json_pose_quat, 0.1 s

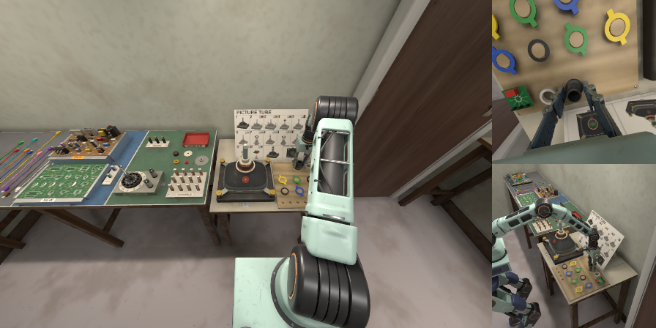R 626 -174 33, 0 0 -100, -2 100 0, 42. Base. Camera -2 135 752, 66 0 -75, 0 -100 0
{"arm": {"position": [0.626, -0.174, 0.033], "rotation": [0.001, 0.011, -1.000, 0.000], "gripper": 0.042}, "base": [0.000, 0.000, 0.000]}

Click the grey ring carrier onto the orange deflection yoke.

{"arm": {"position": [0.625, -0.174, 0.033], "gripper": 0.018}}
